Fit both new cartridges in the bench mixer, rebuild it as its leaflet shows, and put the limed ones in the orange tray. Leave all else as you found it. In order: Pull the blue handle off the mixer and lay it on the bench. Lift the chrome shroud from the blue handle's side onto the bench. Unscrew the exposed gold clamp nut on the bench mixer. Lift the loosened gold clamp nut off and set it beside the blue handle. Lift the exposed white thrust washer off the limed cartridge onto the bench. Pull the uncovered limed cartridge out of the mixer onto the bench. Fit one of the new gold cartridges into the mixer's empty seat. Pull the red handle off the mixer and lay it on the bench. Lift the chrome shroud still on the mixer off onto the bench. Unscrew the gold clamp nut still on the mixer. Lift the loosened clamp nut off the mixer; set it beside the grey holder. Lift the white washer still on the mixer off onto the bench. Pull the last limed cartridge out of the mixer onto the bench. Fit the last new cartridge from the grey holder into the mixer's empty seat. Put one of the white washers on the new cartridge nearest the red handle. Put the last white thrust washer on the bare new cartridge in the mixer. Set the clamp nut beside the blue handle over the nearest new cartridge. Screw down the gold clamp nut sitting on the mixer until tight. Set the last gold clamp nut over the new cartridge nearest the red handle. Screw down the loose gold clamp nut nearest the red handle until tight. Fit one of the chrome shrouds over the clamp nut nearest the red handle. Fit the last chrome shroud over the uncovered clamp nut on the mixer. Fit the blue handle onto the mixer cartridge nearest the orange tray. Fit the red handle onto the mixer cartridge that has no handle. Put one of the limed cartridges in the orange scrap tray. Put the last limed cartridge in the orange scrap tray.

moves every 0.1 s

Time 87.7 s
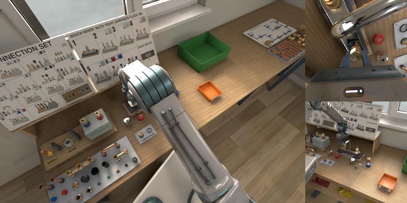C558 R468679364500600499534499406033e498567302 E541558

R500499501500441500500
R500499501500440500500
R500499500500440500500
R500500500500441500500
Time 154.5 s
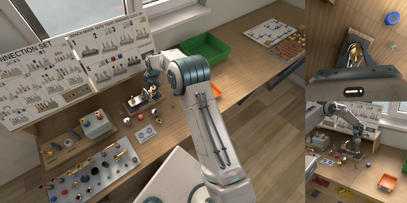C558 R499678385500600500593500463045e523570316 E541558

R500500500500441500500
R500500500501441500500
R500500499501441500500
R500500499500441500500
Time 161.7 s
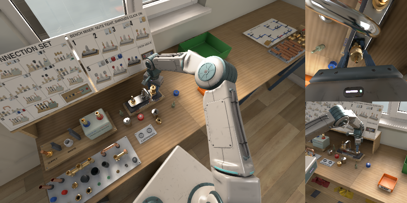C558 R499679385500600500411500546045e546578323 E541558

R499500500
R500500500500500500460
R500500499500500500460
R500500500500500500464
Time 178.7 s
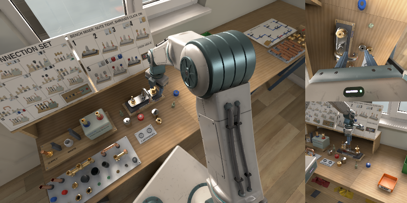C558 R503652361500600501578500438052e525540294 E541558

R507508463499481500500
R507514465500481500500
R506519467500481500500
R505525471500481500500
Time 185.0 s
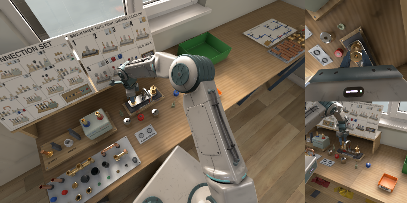C558 R468674365500600500485500599033e524569316 E541558

R500505500
R500505499
R501505499
R501505499
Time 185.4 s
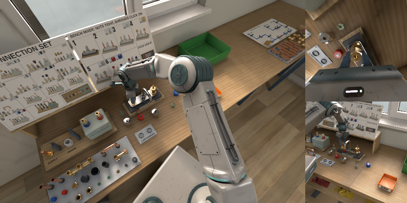C558 R468676365500600500485500599033e524570316 E541558

R500506500
R500506500
R500504500
hold
hold
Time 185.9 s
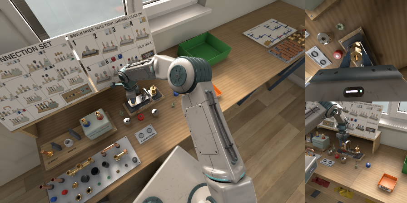C558 R468678365500600500485500599033e523571317 E541558

R500502500500522500500
R501502500500545500500
R501502500500557500500
R501501500500558500500
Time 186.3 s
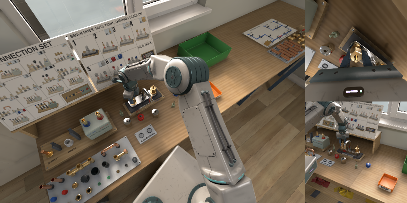C558 R468678365500600500534500594033e520569315 E541558

R501501500500558500500
R501501501500558500500
R501501501500557500500
R501501501499557500500
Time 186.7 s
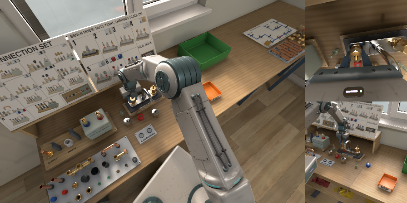C558 R468678365500600500587500549033e513567311 E541558

R501501501499558501500
R501501501500558501500
R501501501500557501500
R501501501500557501500
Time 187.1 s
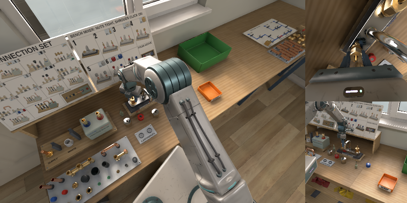C558 R468678365500600500592500461033e506566307 E541558

R501501501500558501500
R501501501500558501500
R501500501500557501500
R501500501500553501500
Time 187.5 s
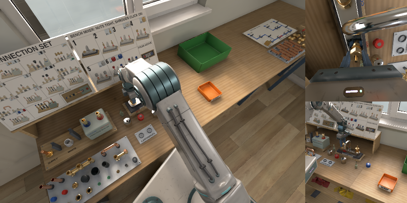C558 R468678364501600500535500406033e499566303 E541558

R501500501500535501500
hold
hold
hold
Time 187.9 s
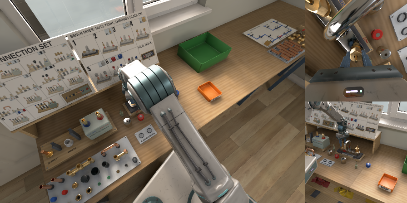C558 R468678364500600500505500400033e497567301 E541558

R501500501500500501512
hold
hold
R500499500
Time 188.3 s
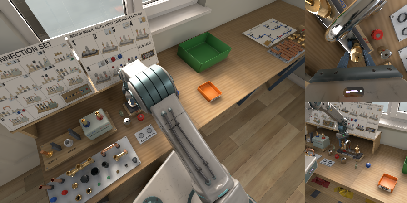C558 R468678365500600500505500400045e497567301 E541558

R500499500501487500500
R500500500501465500500
R500500500500448500500
R500500500500442500500
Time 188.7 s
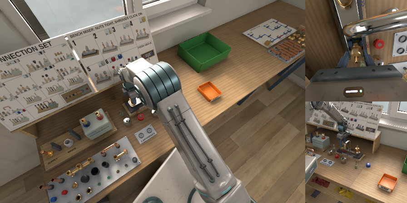C558 R468678365500600500554500416045e500566303 E541558

R500500499500441500500
R500500499500441500500
R500500499500441500500
R500500500501441500500
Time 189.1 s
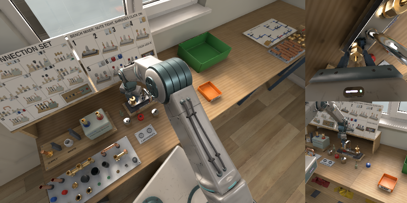C558 R468678365500600500599500484045e507566307 E541558

R500500499501441500500
R500500499500441500500
R500500500500441499500
R500500500501441500500
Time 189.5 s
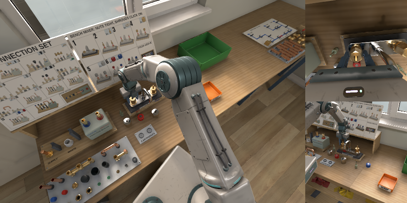C558 R468678365500600500578500562045e514567311 E541558

R500499499501441500500
R501500499500441500500
R500500500500441500500
R500500500500441500500
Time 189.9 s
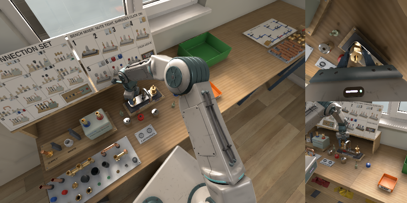C558 R468678365500600500506500600045e521570315 E541558

R500500500501441500500
R500500499501441500500
R500500500501441500500
R500500499500441500500
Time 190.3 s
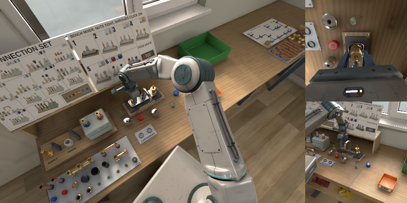C558 R468678365500600500430500571045e526573319 E541558

R501500500500454500500
R500500500500476500500
hold
hold
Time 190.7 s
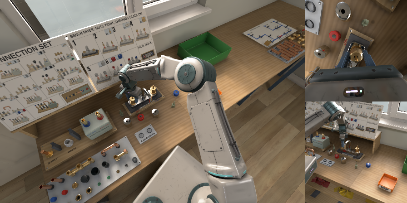C558 R468678365500600500411500545045e529576320 E541558

R500499500500500500460
R500499500500500500460
R500499500500500501460
hold
hold
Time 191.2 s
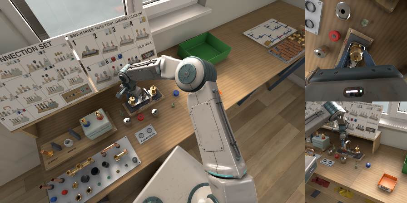C558 R468678365499600500411500545045e529575320 E541558

hold
R500500500500500500490
R500500500500500500490
R500500500500513500490
R500500500500535499500
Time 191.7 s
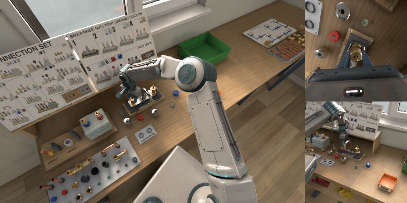C558 R468678365499600500414500550033e529575320 E541558

R500500500500552499500
R500500500499558500500
R500499500499559500500e488493494
R500499500499559500500
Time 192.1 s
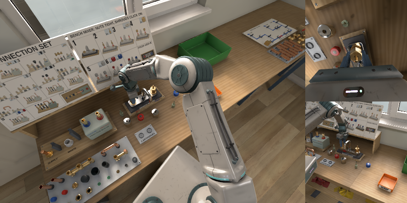C558 R468678365500600500473500596033e524571317 E541558

R500499500499560500500
R500499500499560500500
R500499500499559500500
R500499500499559500500
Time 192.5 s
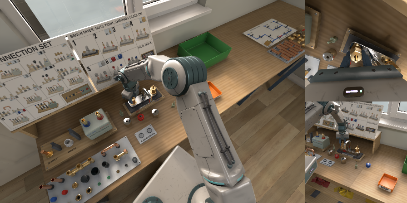C558 R468678365500600501554499584033e517568313 E541558

R500499500499559500500
R500499500499559501500
R500499500499559501500
R500499501499559501500
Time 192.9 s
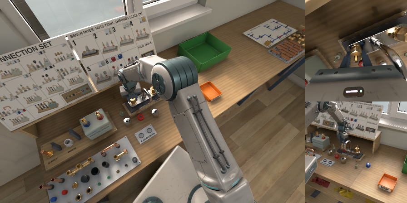C558 R468678364501600501599499516033e510566309 E541558

R500499501499559501500
R500499501499559501500
R500498501500559501500
R500498501500559501500
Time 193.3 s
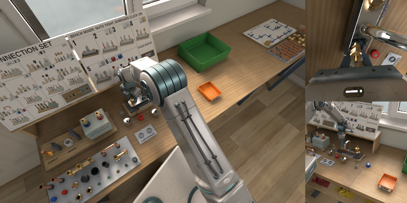C558 R468679364501600500578499438033e503566305 E541558

R500498501500559501500
R500498501500559501500
R500498501500547501500
R500498501501525501500
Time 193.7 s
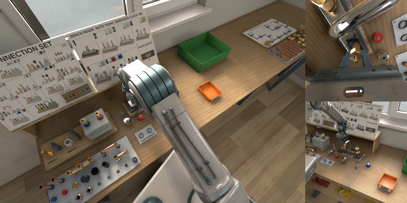C558 R468679364501600499511499401033e497567301 E541558

hold
hold
hold
R500498501501499501512
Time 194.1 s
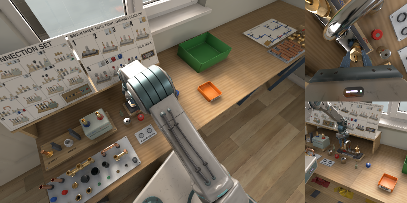C558 R468679364501600499505499400033e496567301 E541558

hold
hold
R501501500500500501500
R501501500500488500500
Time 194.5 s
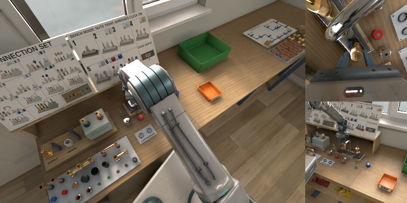C558 R468678365500600500505500400045e497567301 E541558

R501501499500465500500
R500500499500448500500
R500500500500442500500
R500500500500441500500
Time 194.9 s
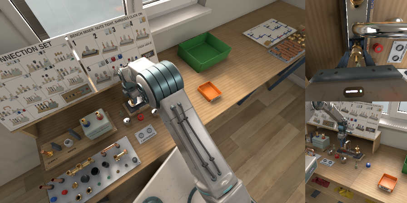C558 R468678365500600500570500429045e502566304 E541558

R500500499500441500500
R500500499500441500500
R500500499500441500500
R500500500501441500500
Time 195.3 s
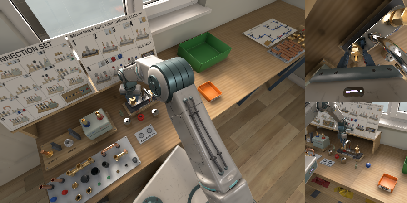C558 R468678365500600500600500504045e509566308 E541558

R500500500501441500500
R500500499500441500500
R500500500500441500500
R501500500500441500500
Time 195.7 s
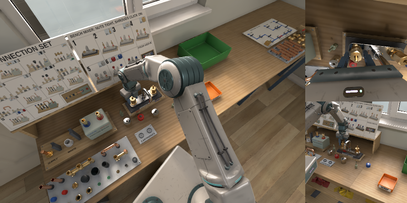C558 R468678365500600500563500577045e516568312 E541558

R501500499501441500500
R500500499501441500500
R500499499500441500500
R500500500500441500500
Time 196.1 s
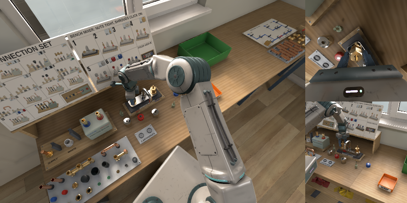C558 R468678365500600500485500599045e522571316 E541558

R500500500501441500500
R500500500501441500500
R500500499500441500500
R500500500500454500500
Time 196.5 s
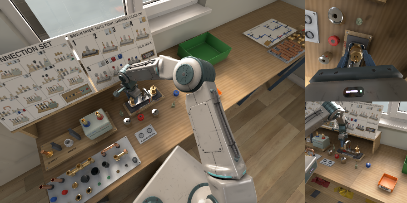C558 R468678365500600500417500556045e528575319 E541558

R500500500500476500500
hold
hold
R500499500500500501460
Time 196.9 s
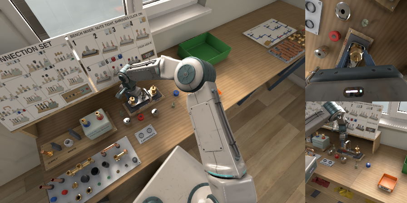C558 R468679365500600500411500545045e529576320 E541558

R500500500500500501460
R500500500500500500466
hold
R500500500500513500500
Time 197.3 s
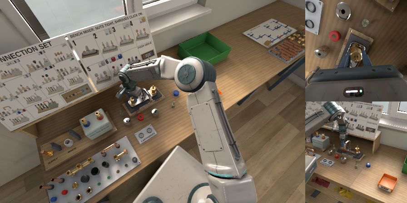C558 R468678365500600500411500546033e529576320 E541558

R500500500500535500500e495495497
R500500500500552500500
R500500500500558500500
R500500500500559500500
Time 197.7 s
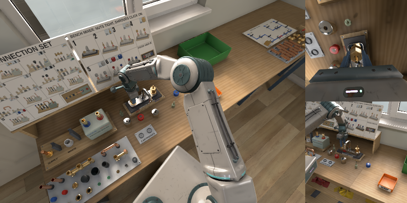C558 R468679365500600500463500593033e526573318 E541558

R500500500499559500500
R500500500499559500500
R500500500499560500500
R501500500499560500500
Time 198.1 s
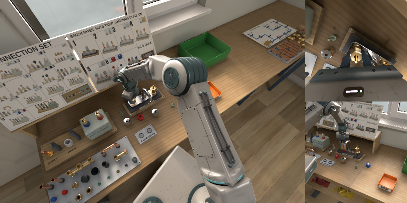C558 R468679365500600501545499589033e519569315 E541558

R500500500499559500500
R500499500499559500500
R500499500499559501500
R500499500499559501500
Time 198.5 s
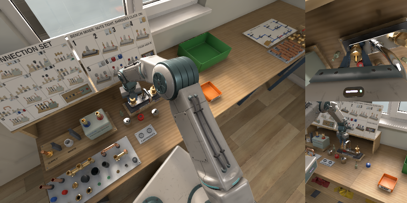C558 R468679365500600501596499526033e512567310 E541558

R500499500499559501500
R500499500499559501500
R500499500499559501500
R500499500500559501500
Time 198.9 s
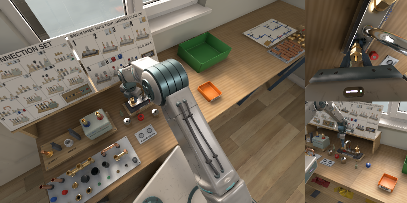C558 R468679365501600500584499446033e505566306 E541558

R500499500500559501500
R500499501500559501500
R500499501500559501500
R500498501500547501500
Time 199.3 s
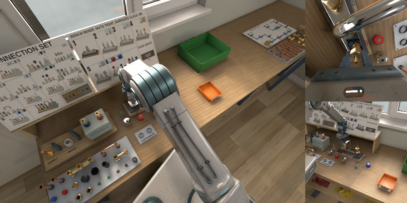C558 R468679364501600499517499402033e498567302 E541558

R500498501501524501500
R500498501501507501500
hold
hold
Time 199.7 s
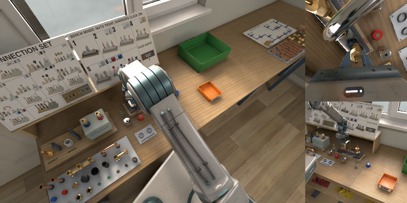C558 R468679364501600499504499400033e497567301 E541558

R500498501501499501512
R500499501
hold
hold
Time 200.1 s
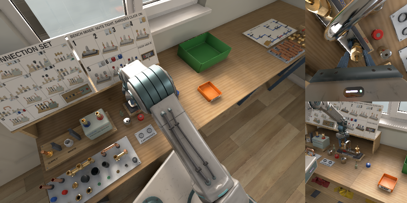C558 R468679365500600500505500400045e497567301 E541558

R500500500500487500500
R500500500500465500500
R500500500500448500500
R500500499500442500500
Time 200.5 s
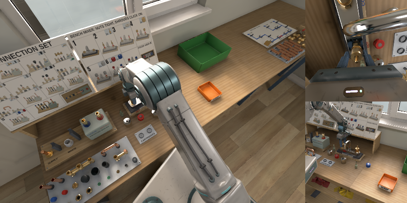C558 R468679365500600500554500416045e500567303 E541558

R500500499500441500500
R500500499500441500500
R501500500500441500500
R500500500500441500500
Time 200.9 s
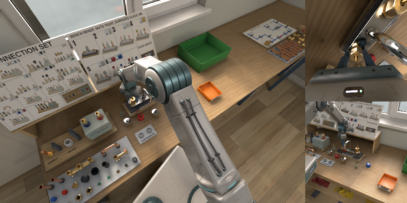C558 R468679365500600500599500484045e507566308 E541558

R500500500501441500500
R500500499501441500500
R500500499500441500500
R500500499500441500500
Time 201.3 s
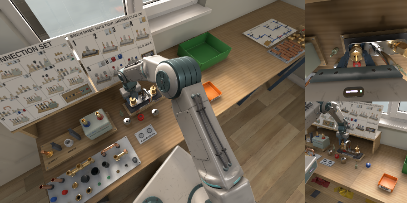C558 R468679365500600500578500563045e514568312 E541558

R500500500500441500500
R500500500501441500500
R500500500501441500500
R501500499500441500500
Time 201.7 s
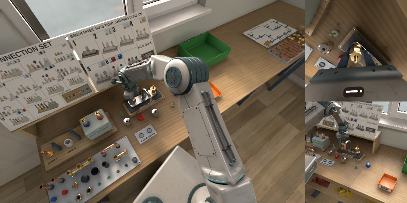C558 R468679365500600500505500600045e520570315 E541558

R501500499500441500500
R500500500501442500500
R500500500501441500500
R500500499500441500500e516513509
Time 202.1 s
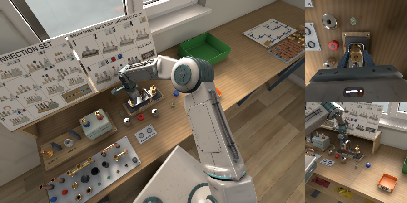C558 R468679365500600500430500571045e526574319 E541558

R500500500500454500500
R500500500500476500500
hold
hold
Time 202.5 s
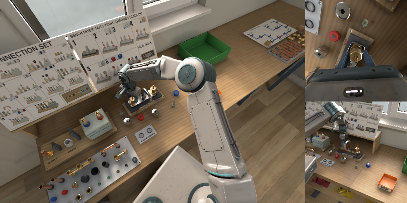C558 R468679365500600500411500545045e530576321 E541558

R501500500500500501460
R501500500500500501460
R500500500500500500467
hold
R500500500500513500500
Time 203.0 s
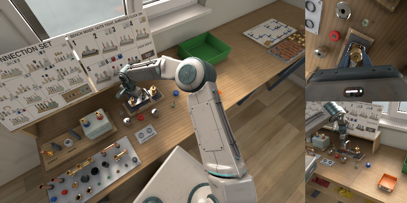C558 R468679365500600500411500545033e530576321 E541558

R500500500500535500500
R500500500500552500500
R500500500500558500500
R500500500500559500500
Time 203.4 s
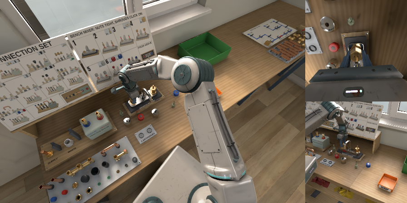C558 R468679365500600500454500589033e526573318 E541558

R500500500499560500500
R500500500499559500500
R500500500499559500500
R500500500499559500500
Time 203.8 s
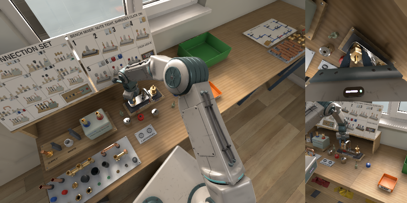C558 R468679365500600500535500594033e519570315 E541558

R500500500499560500500
R500499500499559500500
R500499500499559500500
R500499500499559500500
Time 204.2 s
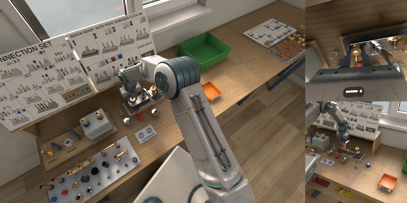C558 R468679365500600501593500536033e512567311 E541558

R500499500499559500500
R500499500499559501500
R500499500499559501500
R500499501499559501500
